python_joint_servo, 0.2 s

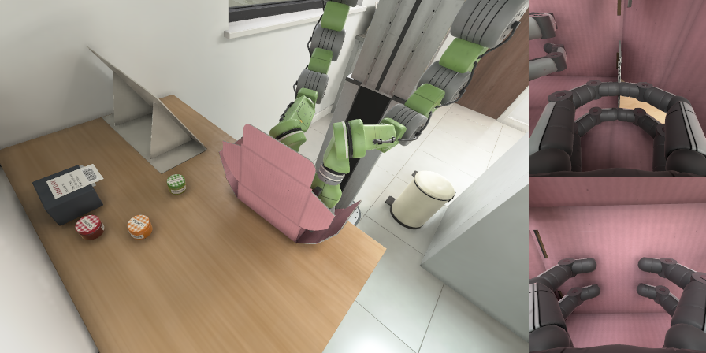R joints -20 12 30 55 141 118 71, 534 -34 1, 2 1 -100, 1 100 1, 46, tips 19 -31 131, 18 31 130, -18 32 131, -18 -31 131. L joints -12 4 40 65 139 115 63, 589 102 76, 27 -1 -96, 1 100 0, 0, tips 19 6 129, 18 -4 129, -18 -5 130, -18 5 130. Torso joints 733. Base. Camera 981 202 619, -59 -37 -72, -63 77 11
right.servo_j([-0.343, 0.201, 0.527, 0.955, 2.454, 2.051, 1.232])
right.gripper.move(0.046)
right.move_thumb(0.019, -0.031, 0.131)
right.move_index(0.018, 0.031, 0.130)
right.move_middle(-0.018, 0.032, 0.131)
right.move_ring(-0.018, -0.031, 0.131)
left.servo_j([-0.207, 0.066, 0.692, 1.140, 2.433, 2.000, 1.095])
left.gripper.move(0.000)
left.move_thumb(0.019, 0.006, 0.129)
left.move_index(0.018, -0.004, 0.129)
left.move_middle(-0.018, -0.005, 0.130)
left.move_ring(-0.018, 0.005, 0.130)
torso.move(0.733)
base.move(0.000, 0.000, 0.000)

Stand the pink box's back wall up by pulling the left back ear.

right.servo_j([-0.343, 0.211, 0.495, 0.938, 2.471, 2.012, 1.254])
right.gripper.move(0.057)
right.move_thumb(0.019, -0.033, 0.132)
right.move_index(0.018, 0.040, 0.135)
right.move_middle(-0.018, 0.033, 0.133)
right.move_ring(-0.018, -0.035, 0.134)
left.servo_j([-0.209, 0.050, 0.676, 1.150, 2.444, 1.976, 1.111])
left.move_thumb(0.019, -0.012, 0.115)
left.move_index(0.018, 0.023, 0.105)
left.move_middle(-0.018, 0.024, 0.105)
left.move_ring(-0.018, -0.023, 0.105)
torso.move(0.732)
